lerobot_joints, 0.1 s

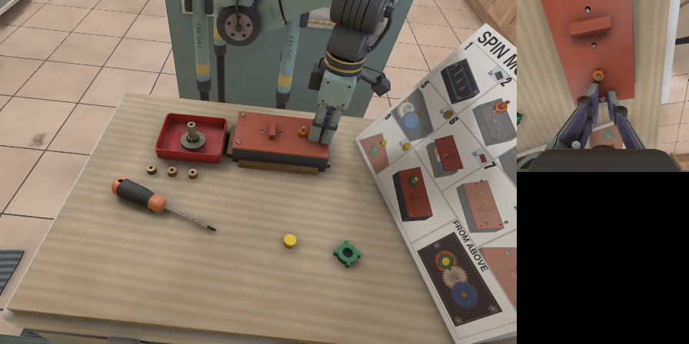R joints -99 111 71 116 63 96 -106, 548 227 80, 0 0 -100, -99 11 0, 14. Torso joints 562. Base. Camera 1032 135 516, -63 -3 -78, -14 99 7
{"j1.pos": -99.2, "j2.pos": 111.3, "j3.pos": 71.4, "j4.pos": 116.4, "j5.pos": 62.6, "j6.pos": 96.1, "j7.pos": -105.8, "grip.pos": 12, "t1.pos": 562.4, "forward.pos": 0.0, "left.pos": 0.0, "turn_left.pos": 0.0}

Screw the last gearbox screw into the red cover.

{"j1.pos": -98.7, "j2.pos": 111.6, "j3.pos": 71.7, "j4.pos": 115.8, "j5.pos": 62.5, "j6.pos": 96.0, "j7.pos": -136.2, "grip.pos": 12, "t1.pos": 561.5, "forward.pos": 0.0, "left.pos": 0.0, "turn_left.pos": 0.0}
